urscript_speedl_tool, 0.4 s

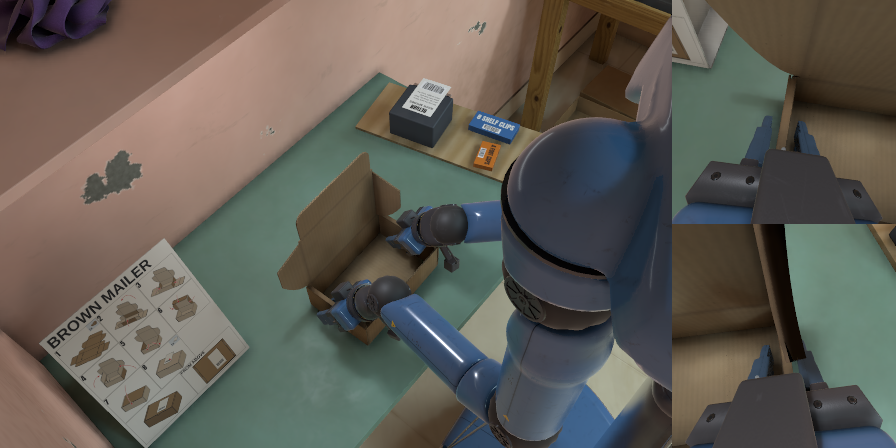R 20 1159 787, -41 78 46, 63 -12 77, 34. L -127 1158 609, -54 78 32, 63 12 77, 34. Base. Camera 1195, -8 81 58, 99 10 0

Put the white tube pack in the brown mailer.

speedl(in_tool([0.000, 0.001, -0.002, 0.00, 0.00, 0.00]), a=5) # right
rq_move(162) # right
speedl(in_tool([-0.003, -0.002, -0.002, 0.00, 0.00, 0.00]), a=5) # left
rq_move(164) # left
set_base([0.000, 0.000, 0.000])
